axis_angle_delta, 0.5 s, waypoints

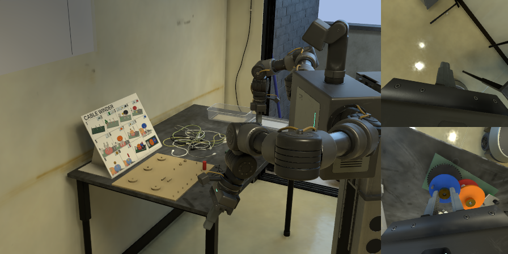R 84 -765 112, 0 -1 -100, 7 100 -1, 26. L 507 291 202, 42 0 -91, 0 -100 0, 0. Base. Camera 699 1454 925, -11 -93 -34, -99 12 0

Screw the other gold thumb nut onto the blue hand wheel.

right position: -0.1 0.0 -0.2; rotation: 0.00 0.00 -1.00 62.7; gripper: 0.0
left position: 0.0 -0.1 0.1
base: 0.0 0.0 0.0
